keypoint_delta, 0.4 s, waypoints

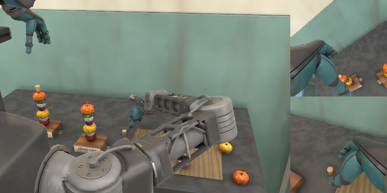R -70 620 1003, -50 87 2, 3 -1 100, 38, tips 15 11 124, 15 83 126, 6 44 74, -10 40 66. L -371 267 946, 0 100 0, -21 0 -98, 96, tips 15 12 123, 21 -106 124, 4 -106 125, -13 -107 122. Base. Camera 681, -1 44 90, 100 1 0

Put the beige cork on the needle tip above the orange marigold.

R478538507500501518499501481t500512500i500487500m500500501r501501500 L500500500 B500500500
